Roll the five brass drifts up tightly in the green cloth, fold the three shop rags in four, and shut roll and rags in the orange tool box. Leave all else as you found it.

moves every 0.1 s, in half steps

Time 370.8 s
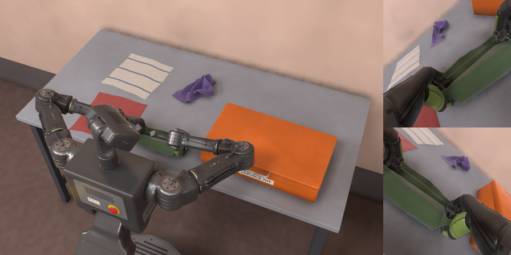C547 R481885567494600499530502595024t515524625i521565625m504562625r488563622l472590609e543823509 L432885589505600495451498413025t515475625i521432626m504438626r488438622l473437609e343819578

Rt500506500i500495500m500495500r500494500 Lt500493499i500503499m500506499r500505500l500505500
Rt500506500i500494500m500495500r500494500 Lt500492499m500506500r500505500l500505500
Rt500506500i500494500m500495500r500494500 Lt500496499m500505500r500505500l500505500
Rt500507500i500494500m500494500r500494500 Lm500505500r500505500l500505500
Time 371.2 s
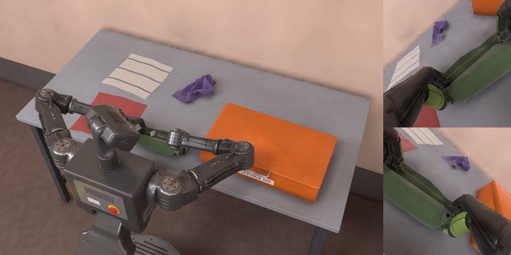C547 R481885567494600499530502595012t515529625i521558626m504555626r488554622l472590609e543823509 L432884589505600495451498413018t516472625i521433626m504445626r488445622l472444609e343819578

Rt500507499i500493499m500494499r500494499 Lm500506499r500505500l500505500
Rt500508499i500493499m500494499r500494499 Li500502499m500506499r500505500l500505500
Rt500509499i500493499m500494499 Lm500506500r500505500
Rt500504499i500493499r500498500 Lt500489498i500506499m500502499r500498500l500496500
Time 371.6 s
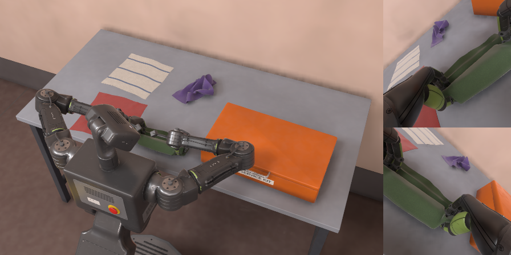C547 R481885567494600499530502595005t515532626i521553626m504551626r488547621l472590609e543823509 L432884589505600495451498413016t516473625i521433625m504450626r488451622l472450609e343819578

Rt500511497m500496498 Lt502474491i499514496m500505496
Rt502527490i499486494m501492496l500499500 Lt504461483i499521493m501509494l500496500
Rt504540481i498479490m501489494 Lt504462482i499522492m501510494r500499500
Rt505543478i497477489m502488493l500498501 Lt502472487i500516494m501509495l500501500
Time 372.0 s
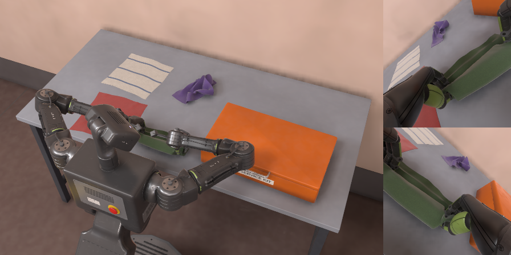C547 R481885567494600499530502595000t516535625i522551626m503549626r488547621l472589609e543823509 L432884589505600495451499413001t518460622i520439624m504449626r488448622l472446609e343818578

R500500500l500497501 Li500514495m501511494r500502500l500502500
R503500500 L501502498t501475488i500515495m502513494
Rt505541478i498477488m503488493l501499500 Lt501474487i499516495
Lt501473486i499516494m500514493l501501500
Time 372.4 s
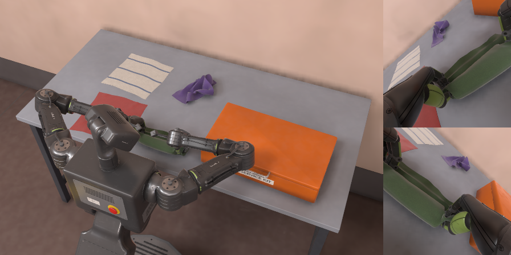C547 R481885567494600499530502595000t515535625i521551626m503549626r488547621l472586610e543823509 L432884589505600496451499413000t520459622i522440625m508448627r488450622l472448609e343818578

R503500500m503487493 L502500497t500471485i498517493r500501500
L503502500t500470484i499518493m498515492l500501500
Rl500499500 Lt501469483i499519492m501515492r500502500l500502500
R500500500
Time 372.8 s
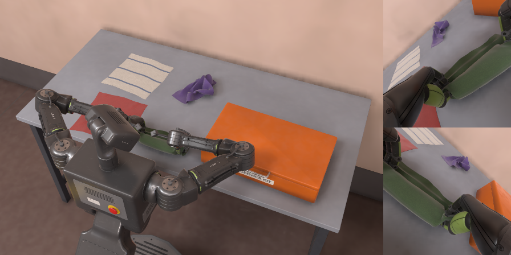C547 R481885567494600499530502595000t516536625i521552626m502548626r488547621l473587610e543823508 L432884589505600495451499413000t520459622i521441625m505449627r488451622l472449610e343818578

Lm501515492
R502498501
Rl500499500 L503500500e503496502
Re499492502 Lt501469483i501519492e502496504
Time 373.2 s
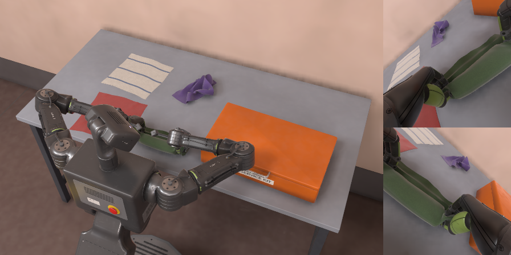C547 R481885567494600499530502595000t516536625i521552626m502548626r488547621l473585610e543823509 L432884589505600495451498413000t520458622i519441625m503451626r488452622l472450609e343818578

R500500500
Li500520492r500501500
R500500500 L504500498l500501500
L504500498
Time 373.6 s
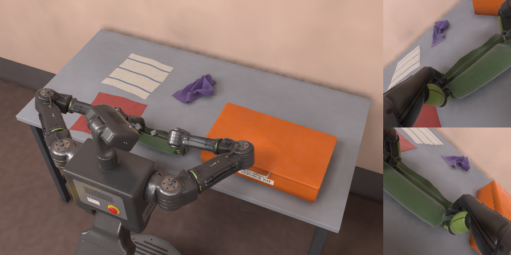C547 R481885567494600499530502595000t516536625i521552626m502548626r488547621l473585610e543822509 L432884590505600495451498413000t521458622i522441625m503452626r488453622l472450610e343818578

R502498501 Lt499469483
L503500500
hold
R500500500
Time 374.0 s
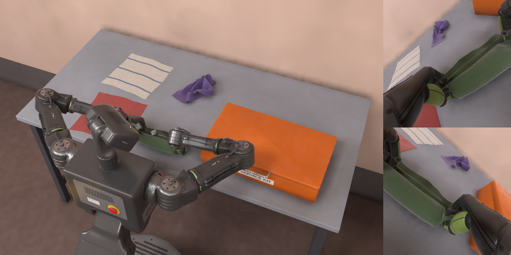C547 R481885568494600499530502595000t516536625i521552626m502548626r488547621l473585610e543822509 L432884590505600495451498413000t521458622i522440625m503452626r488453622l472451609e343818578

L503500500
R500500500
hold
hold
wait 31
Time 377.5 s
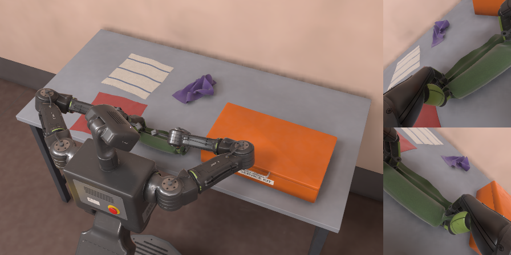C547 R481885568494600499530502595000t516536625i521552626m502548626r488547621l473585610e543822509 L432884590505600495451498413000t521458622i522440625m503452626r488453622l472451609e343818578

hold
hold
R500496500496500502500 L504500498497500500500
R500494503493500503500 L506496499493500503500
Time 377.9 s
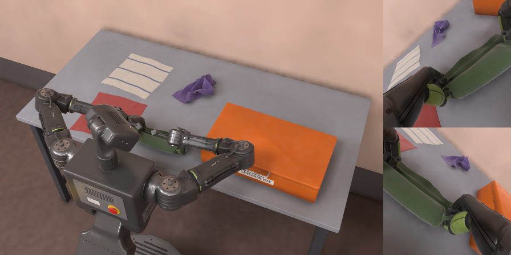C547 R481885568494600498530504595000t516536625i521552626m502548626r488547621l473585610e543821509 L432884590505600494452497413000t521458622i522440625m503452626r488453622l472451609e343818578

R499492504490500503500 L506494502489502505500
R499490504487500505500 L506492502487502505500
R499488504485500507500 L506490502485500507500
R499488504485498507500 L506488502485500507500
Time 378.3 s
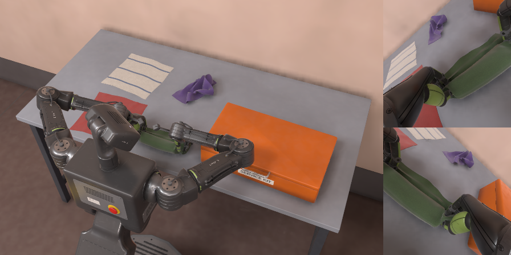C547 R482884569491599490530512595000t516536625i521552626m502547626r488547621l473585610e543820510 L433883590501599486452489413000t521458622i522441625m503452626r488453622l472451609e345816579

R499488504485498507500 L505486503485500507500
R499486504485500507500 L505486503485500507500t499469482e515482506
R500486503485500507500 L506486502485502507500e515482506
R500486503485500507500e497490508 L505486503485502504500e514488505
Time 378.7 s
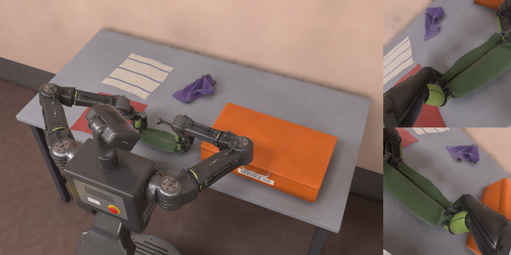C547 R482882569486596478528526592000t516537625i521552626m502547625r488547621l473585610e542818511 L433881591495596474453475416000t521457622i522440625m503453625r488453622l472451609e348813580

R500488503485500507500e493490510 L503488502485500504500
R501486506485500507500e493490510 L505488503485500507500e507496505
R502488504485500507500 L505488503485500507500e520496507
R502486504485500507500 L505486503485500507500
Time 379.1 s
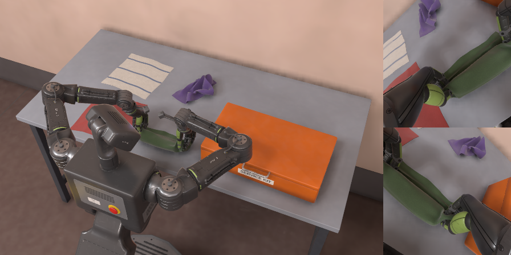C547 R482880570481592467527537589000t516537625i521552626m502547625r488547621l473585610e541817512 L433880592491592463454463419000t521457622i522440625m503453625r488453622l472451609e351812581

R502486504485500507500i498475488 L505486503485500507500
R500490503484500508500 L503488502485500507500
R500488503485500507500 L503488502484500506500
R502488504485500507500 L503490502484500506500i497521491
